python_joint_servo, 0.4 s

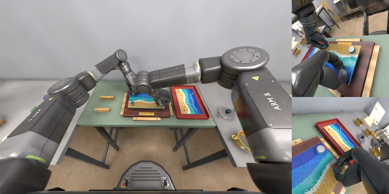R joints 102 12 -111 97 84 -105 157, 446 -88 65, -1 0 -100, 26 -96 0, 16, tips 13 31 124, 24 63 125, 6 62 125, -10 43 56, -22 42 51. L joints 82 13 -75 44 111 -99 -99, 534 80 66, -1 -1 -100, 67 74 -1, 16, tips 16 -30 124, 24 -62 125, 6 -62 125, -10 -43 56, -22 -42 51. Torso joints 292. Base. Head 0 46. Camera 94 1 521, 66 0 -75, 0 -100 0
right.servo_j([1.786, 0.203, -1.939, 1.690, 1.464, -1.826, 2.744])
right.gripper.move(0.016)
right.move_thumb(0.013, 0.031, 0.124)
right.move_index(0.024, 0.063, 0.125)
right.move_middle(0.006, 0.062, 0.125)
right.move_ring(-0.010, 0.043, 0.056)
right.move_little(-0.022, 0.042, 0.051)
left.servo_j([1.431, 0.232, -1.305, 0.771, 1.935, -1.727, -1.734])
left.gripper.move(0.016)
left.move_thumb(0.016, -0.030, 0.124)
left.move_index(0.024, -0.062, 0.125)
left.move_middle(0.006, -0.062, 0.125)
left.move_ring(-0.010, -0.043, 0.056)
left.move_little(-0.022, -0.042, 0.051)
torso.move(0.292)
base.move(0.000, 0.000, 0.000)
head.move(0.000, 0.806)

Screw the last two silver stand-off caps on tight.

right.servo_j([1.792, 0.206, -1.934, 1.691, 1.470, -1.832, 2.742])
right.gripper.move(0.021)
right.move_thumb(0.012, 0.029, 0.124)
right.move_index(0.023, 0.066, 0.125)
right.move_middle(0.006, 0.065, 0.126)
right.move_little(-0.021, 0.041, 0.052)
left.servo_j([1.437, 0.231, -1.302, 0.771, 1.937, -1.734, -1.730])
left.gripper.move(0.021)
left.move_thumb(0.016, -0.028, 0.125)
left.move_index(0.023, -0.065, 0.125)
left.move_middle(0.006, -0.064, 0.125)
left.move_ring(-0.011, -0.042, 0.056)
left.move_little(-0.021, -0.042, 0.051)
